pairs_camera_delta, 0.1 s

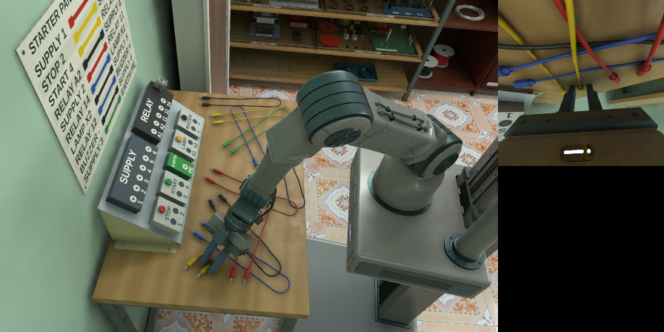R -99 242 932, -53 82 20, 72 57 -41, 21. Base. Camera 1692, 6 -64 -77

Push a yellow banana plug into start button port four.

position x=+0 y=+0 z=+0 rotation rx=+0.2 ry=+0.2 rz=-0.1 grip=+1 | base forward=+0 left=+0 turn_left=+0.0
